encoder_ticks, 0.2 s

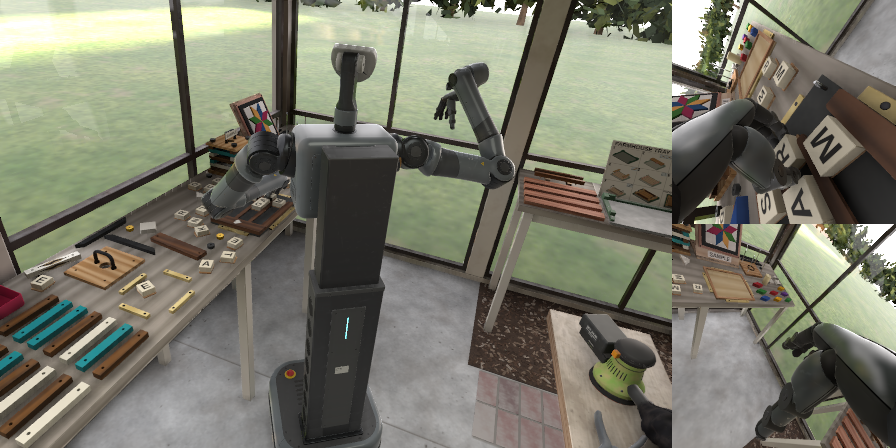R joints -26 73 70 125 93 -98 15, 362 -487 1296, 0 0 -100, 100 0 0, 96, tips 17 -13 122, 29 106 123, 6 107 125, -18 107 121. L joints 22 35 -44 97 13 -56 12, 610 151 879, 21 30 -93, -81 59 0, 35, tips 16 -20 123, 26 -72 125, 6 -71 125, -14 -43 56. Torso joints 745. Base. Camera -1075 324 1744, 83 -24 -51, -23 -97 8
1747,2876,2843,3475,3106,933,2221,96,17,-13,122,29,106,123,6,107,125,-18,107,121,2304,2449,1545,3157,2191,1409,2186,35,16,-20,123,26,-72,125,6,-71,125,-14,-43,56,745,0,0,2048

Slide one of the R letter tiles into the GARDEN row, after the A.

1747,2877,2842,3474,3106,933,2221,96,17,-13,122,29,106,124,6,107,125,-18,107,121,2268,2489,1548,3211,2190,1407,2197,37,16,-19,123,26,-72,125,6,-72,125,-13,-43,56,745,0,0,2048
